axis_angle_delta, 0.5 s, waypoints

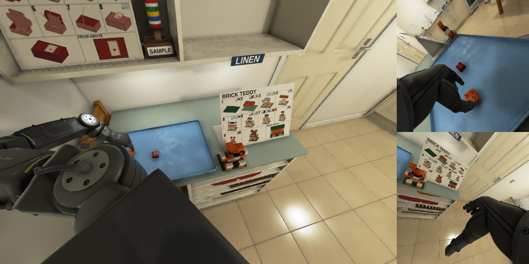R 350 -240 366, 0 0 -100, 92 39 0, 81, tips 13 -10 103, 18 89 104, 3 90 105, -11 90 102, -24 88 86. L 133 564 59, 0 0 -100, -72 70 0, 27, tips 12 -12 104, 12 -67 105, 5 -37 62, -8 -34 55, -18 -33 50. Base. Head 43 49. Camera 107 54 613, 48 45 -75, 68 -73 0

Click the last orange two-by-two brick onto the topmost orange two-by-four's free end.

right position: 0.0 0.0 0.0; rotation: 0.46 0.75 -0.48 0.4; thumb: 0.0 0.0 0.0
left position: 0.0 0.0 -3.4; rotation: 0.81 -0.57 -0.14 0.1; gripper: 2.8; thumb: 0.0 0.1 0.0; index: 0.0 0.0 0.0; middle: 0.0 0.0 -0.1; ring: 0.0 0.0 -0.1; little: 0.0 0.0 -0.1
base: 0.0 0.0 0.0
head: -0.1 0.0
